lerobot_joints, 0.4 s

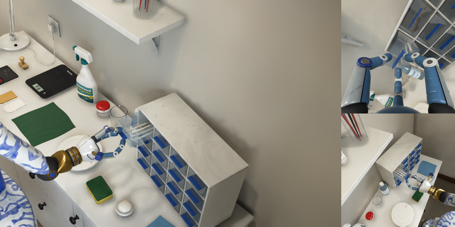R joints -75 5 -9 143 161 59 10, 201 496 262, 13 99 -1, 0 -1 -100, 35, tips 0 -24 146, 20 13 146, -24 14 146. Torso joints 447. Camera 887 -58 1222, -47 55 -69, 71 70 8
{"j1.pos": -74.9, "j2.pos": 5.5, "j3.pos": -8.7, "j4.pos": 142.7, "j5.pos": 161.1, "j6.pos": 59.5, "j7.pos": 10.4, "grip.pos": 24, "thumb_x.pos": 0.0, "thumb_y.pos": -24.2, "thumb_z.pos": 146.4, "index_x.pos": 20.2, "index_y.pos": 13.1, "index_z.pos": 145.9, "middle_x.pos": -23.6, "middle_y.pos": 14.1, "middle_z.pos": 145.6, "t1.pos": 447.3}

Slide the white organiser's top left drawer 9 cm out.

{"j1.pos": -72.1, "j2.pos": -0.9, "j3.pos": -10.5, "j4.pos": 144.9, "j5.pos": 149.1, "j6.pos": 53.2, "j7.pos": 17.6, "grip.pos": 48, "thumb_x.pos": 0.0, "thumb_y.pos": -41.2, "thumb_z.pos": 146.4, "index_x.pos": 36.2, "index_y.pos": 21.1, "index_z.pos": 146.9, "middle_x.pos": -36.3, "middle_y.pos": 21.1, "middle_z.pos": 146.2, "t1.pos": 447.3}
